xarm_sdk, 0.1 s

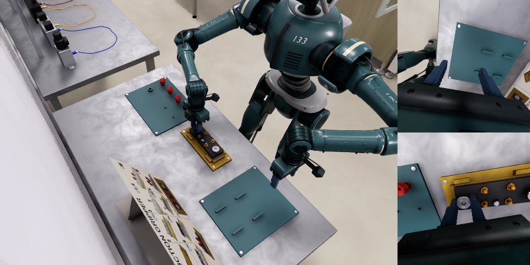R 452 -79 62, 0 0 -100, -6 100 0, 26. L 397 333 167, 0 0 -100, 100 -2 0, 69. Base. Camera 911 584 1035, -36 -51 -78, -82 58 0
right.set_servo_cartesian([452.0, -78.7, 62.1, 180.0, 0.0, -176.4])
right.set_gripper_position(204)
left.set_servo_cartesian([397.2, 333.0, 166.9, -179.8, -0.1, 89.0])
left.set_gripper_position(531)
base.move(0.0, 0.0, 0.0)

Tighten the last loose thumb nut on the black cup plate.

right.set_servo_cartesian([452.2, -78.5, 62.1, 180.0, 0.0, -176.8])
right.set_gripper_position(319)
base.move(-0.1, 0.1, 0.0)
